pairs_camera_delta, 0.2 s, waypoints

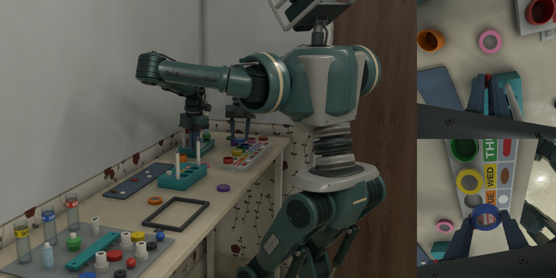R 119 -7 1793, -4 100 0, 98 4 -20, 43. L -50 28 1715, 1 97 26, 67 19 -72, 7. Base. Camera 557, -1 -97 -26

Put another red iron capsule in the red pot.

R: position x=+13 y=-10 z=+61 rotation rx=+0.1 ry=+6.3 rz=+1.7 grip=-10 | L: position x=+57 y=+5 z=+17 rotation rx=-0.2 ry=-14.8 rz=-4.4 grip=-2 | base forward=+0 left=+0 turn_left=+0.0
